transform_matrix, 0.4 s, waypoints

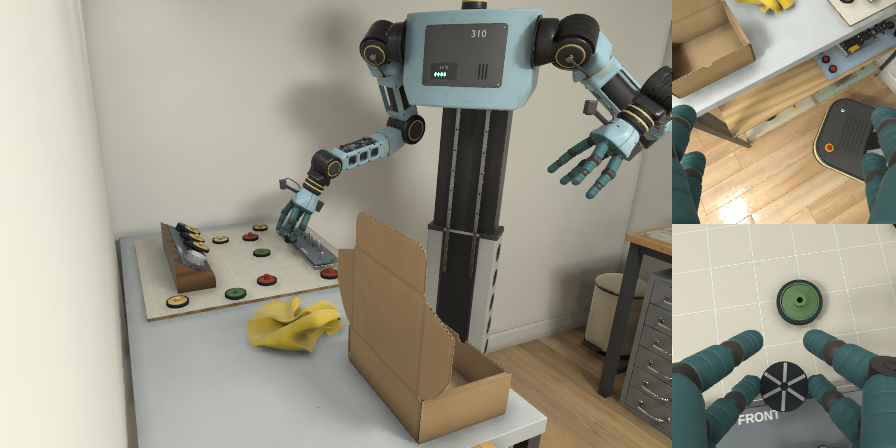R 275 -412 929, 38 -37 -85, -71 -71 0, 26, tips 19 -21 131, 19 21 131, -19 24 132, -19 -24 132. L 316 289 1173, 28 -58 -76, -92 -40 -4, 112, tips 19 66 131, 19 -66 131, -19 -66 131, -19 66 131. Base. Camera 1338 325 1374, -84 -45 -31, -48 88 2
right matrix: 0.599 -0.706 0.378 0.275 -0.601 -0.708 -0.371 -0.412 0.530 -0.005 -0.848 0.929; gripper: 0.026; thumb: 0.019 -0.021 0.131; index: 0.019 0.021 0.131; middle: -0.019 0.024 0.132; ring: -0.019 -0.024 0.132
left matrix: 0.281 -0.916 0.285 0.316 -0.711 -0.398 -0.580 0.289 0.645 -0.039 -0.763 1.173; gripper: 0.112; thumb: 0.019 0.066 0.131; index: 0.019 -0.066 0.131; middle: -0.019 -0.066 0.131; ring: -0.019 0.066 0.131
base: 0.000 0.000 0.000

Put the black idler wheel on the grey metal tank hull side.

right matrix: 0.360 -0.906 0.221 0.181 -0.769 -0.422 -0.479 -0.472 0.528 0.003 -0.849 0.951; gripper: 0.027; middle: -0.019 0.018 0.130; ring: -0.019 -0.018 0.130
left matrix: 0.281 -0.916 0.285 0.315 -0.711 -0.398 -0.579 0.289 0.644 -0.041 -0.764 1.173
